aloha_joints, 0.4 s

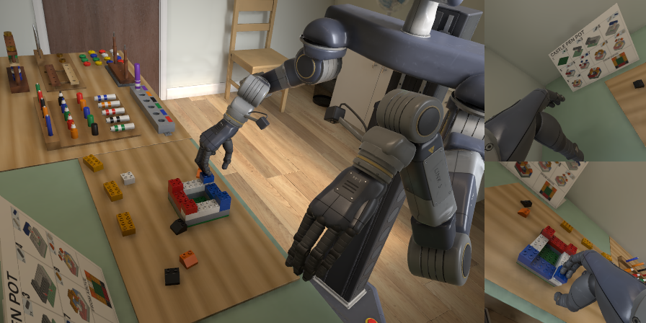R joints 92 54 -98 133 33 -87 48, 363 -270 93, -7 2 -100, 97 -22 -7, 35, tips 15 20 125, 24 71 125, 6 69 123, -10 40 66, -21 39 59. L joints 20 66 -28 96 27 -115 22, 545 189 288, 0 0 -100, -100 0 0, 96, tips 15 12 123, 21 -106 124, 4 -106 125, -13 -107 122, -28 -104 102. Torso joints 514. Base. Camera 962 393 718, -61 -57 -55, -74 66 12
[0.350, 1.147, -0.482, 1.675, 0.474, -2.015, 0.387, 1.00, 0.015, 0.012, 0.123, 0.021, -0.106, 0.124, 0.004, -0.106, 0.125, -0.013, -0.107, 0.122, -0.028, -0.104, 0.102, 1.598, 0.939, -1.702, 2.321, 0.575, -1.514, 0.836, 0.36, 0.015, 0.020, 0.125, 0.024, 0.071, 0.125, 0.006, 0.069, 0.123, -0.010, 0.040, 0.066, -0.021, 0.039, 0.059, 0.514, 0.000, 0.000, 0.000]

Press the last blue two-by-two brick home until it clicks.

[0.345, 1.154, -0.484, 1.661, 0.473, -2.011, 0.387, 1.00, 0.015, 0.012, 0.123, 0.021, -0.106, 0.124, 0.004, -0.106, 0.125, -0.013, -0.107, 0.122, -0.028, -0.104, 0.102, 1.630, 0.919, -1.767, 2.299, 0.533, -1.476, 0.826, 0.42, 0.015, 0.020, 0.125, 0.024, 0.075, 0.126, 0.006, 0.077, 0.127, -0.010, 0.040, 0.066, -0.021, 0.039, 0.060, 0.512, 0.000, 0.000, 0.000]
